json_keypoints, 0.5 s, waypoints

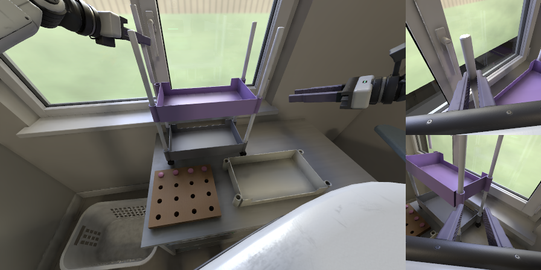R 400 -513 1143, 85 31 -42, 34 -94 0, 44. L 758 -92 1279, 59 -72 -37, -77 -63 1, 15. Base. Head -25 44. Camera 145 -35 1371, 65 -31 -69, -42 -91 0
{"right": {"points": [297.2, -549.9, 1193.6, 388.6, -482.4, 1143.2, 410.6, -543.0, 1143.2]}, "left": {"points": [688.0, -5.6, 1322.5, 744.8, -103.5, 1278.8, 772.2, -81.1, 1278.5]}, "base": [0.0, 0.0, 0.000], "head": [-0.438, 0.767]}

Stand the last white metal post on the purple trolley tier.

{"right": {"points": [297.1, -550.1, 1193.6, 388.4, -482.3, 1143.4, 410.5, -542.8, 1143.3]}, "left": {"points": [697.8, -27.1, 1319.5, 766.5, -116.2, 1276.6, 781.5, -102.2, 1276.5]}}
